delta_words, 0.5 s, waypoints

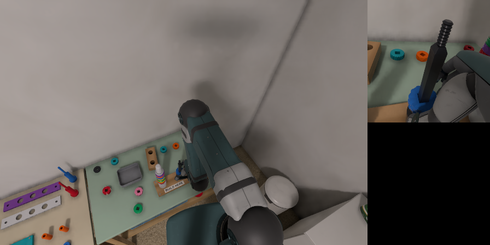R -19 953 419, -46 88 8, 18 0 98, 35, tips 15 12 125, 15 81 126, 6 43 74. Base. Camera 1047, 0 78 63, 100 0 0

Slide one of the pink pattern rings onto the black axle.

R left 20 up 177 away 2 tipaway 1 ccw 5 tipright 3 close 1t500500500i500499500m500500500 B500500500
